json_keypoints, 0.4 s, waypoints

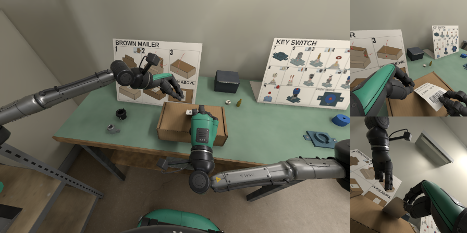R 448 -13 952, 89 1 -45, 45 1 89, 0, tips 15 40 123, 23 51 125, 6 52 124, -10 43 56, -22 41 51. L 522 60 961, -11 -63 -77, -98 18 0, 0, tips 15 -42 124, 24 -50 126, 6 -50 125, -10 -41 61, -21 -40 55. Base. Head 9 43. Camera 128 12 1309, 64 11 -76, 15 -99 -2
{"right": {"points": [340.7, -13.8, 1006.4, 443.0, -12.9, 942.9, 452.1, -12.8, 960.7], "thumb": [15.3, 39.8, 123.1], "index": [23.4, 51.4, 124.5], "middle": [5.7, 52.2, 123.9], "ring": [-10.3, 43.0, 56.1], "little": [-21.9, 41.4, 50.8]}, "left": {"points": [535.4, 136.3, 1053.0, 511.9, 62.0, 961.2, 531.6, 58.4, 961.2], "thumb": [14.8, -41.8, 124.1], "index": [23.6, -50.5, 125.7], "middle": [6.1, -50.2, 125.1], "ring": [-9.5, -41.4, 60.6], "little": [-21.5, -40.1, 54.8]}, "base": [0.0, 0.0, 0.000], "head": [0.149, 0.759]}

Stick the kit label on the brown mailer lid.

{"right": {"points": [340.1, -13.9, 970.1, 442.4, -13.0, 906.5, 451.5, -12.9, 924.3], "thumb": [15.8, 45.2, 121.3], "index": [22.4, 48.1, 123.1], "middle": [5.5, 49.9, 122.8], "ring": [-10.4, 43.3, 56.0], "little": [-21.3, 40.9, 51.6]}, "left": {"points": [535.2, 136.2, 1053.1, 511.7, 62.0, 961.2, 531.4, 58.4, 961.3], "thumb": [15.8, -44.9, 122.9], "index": [23.1, -48.7, 125.1], "middle": [5.9, -49.0, 124.7], "ring": [-9.6, -41.6, 60.6], "little": [-21.2, -40.1, 54.8]}, "base": [0.0, 0.2, 0.000], "head": [0.147, 0.759]}
